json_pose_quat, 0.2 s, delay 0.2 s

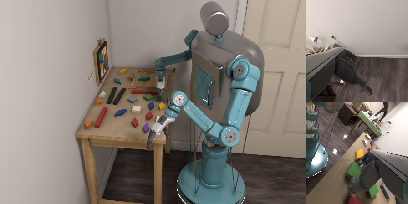R 240 -311 20, -1 0 -100, 53 85 0, 27, tips 16 18 107, 16 76 108, 6 44 70. L 507 242 148, 0 0 -100, -95 -31 0, 96, tips 15 12 123, 21 -106 124, 4 -106 125. Base. Camera 966 1262 1052, -33 -78 -53, -92 39 0
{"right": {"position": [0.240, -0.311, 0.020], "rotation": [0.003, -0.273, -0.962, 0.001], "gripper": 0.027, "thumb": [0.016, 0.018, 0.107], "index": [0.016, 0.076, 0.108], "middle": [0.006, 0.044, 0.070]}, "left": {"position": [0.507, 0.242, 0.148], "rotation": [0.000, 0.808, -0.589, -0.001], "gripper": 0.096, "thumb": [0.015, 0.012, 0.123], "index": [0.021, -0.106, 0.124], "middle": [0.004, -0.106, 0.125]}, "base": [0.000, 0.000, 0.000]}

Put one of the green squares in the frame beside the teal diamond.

{"right": {"position": [0.248, -0.360, 0.057], "rotation": [0.009, -0.413, -0.910, -0.002], "gripper": 0.013, "thumb": [0.016, 0.027, 0.105], "index": [0.017, 0.065, 0.105], "middle": [0.006, 0.044, 0.065]}}
